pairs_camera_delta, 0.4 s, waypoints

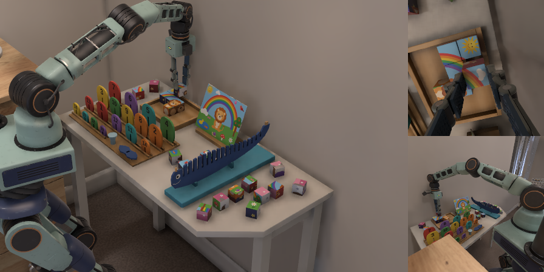R -88 -202 2494, -2 83 55, 77 -34 54, 35. Base. Camera 1312, 1 -83 -55

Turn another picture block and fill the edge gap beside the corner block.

position x=-4 y=+19 z=+12 grip=-10
